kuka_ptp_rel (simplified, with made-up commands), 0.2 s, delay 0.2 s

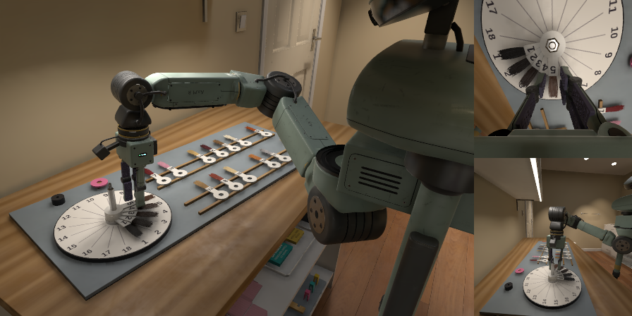R joints 47 108 -77 109 -69 93 -5, 669 98 66, 2 5 -100, 94 -34 0, 25. Torso joints 575. Base. Camera 120 564 518, 46 -76 -45, -85 -53 3

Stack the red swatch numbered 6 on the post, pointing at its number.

PTP_REL {A1 3.44, A2 -2.29, A3 1.61, A4 -0.84, A5 -0.70, A6 2.78, A7 -14.20}
GRIP(30.3)
